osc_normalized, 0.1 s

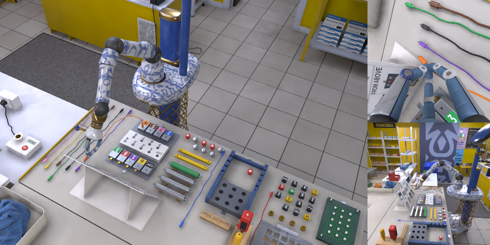R 713 2 914, 54 -6 -84, -84 4 -54, 0, tips 0 -5 148, 6 4 149, -6 4 149. Base. Camera 1536 928 2382, -62 -29 -72, -46 88 4

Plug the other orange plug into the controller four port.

[-0.061, 0.040, 0.043, -0.014, 0.134, 0.128, 0.84, 0.000, 0.000, 0.000, 0.000, 0.000, 0.000, 0.000, 0.000, 0.000, 0.000, 0.000, 0.000]
